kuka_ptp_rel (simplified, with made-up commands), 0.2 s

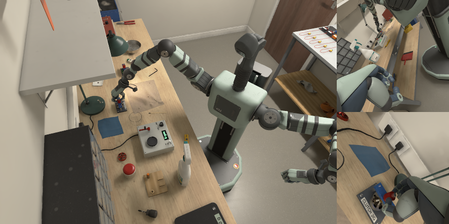R joints 154 30 -53 99 -25 -9 -24, 416 -579 58, 0 0 -100, 93 -36 0, 6, tips 17 26 90, 15 53 92, 6 38 59, -9 35 53. L joints 57 116 140 111 84 -54 -149, 249 429 115, -1 0 -100, -34 94 0, 6, tips 14 -26 90, 15 -53 92, 5 -36 63, -9 -34 56. Torso joints 668. Base. Camera 924 238 1115, -48 -39 -79, -65 76 2

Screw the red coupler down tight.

R: GRIP(11.6)
R: SET_thumb({thumb_x -0.1, thumb_y -2.2, thumb_z 0.8})
R: SET_index({index_x -0.6, index_y 3.0, index_z -0.1})
L: GRIP(5.8)
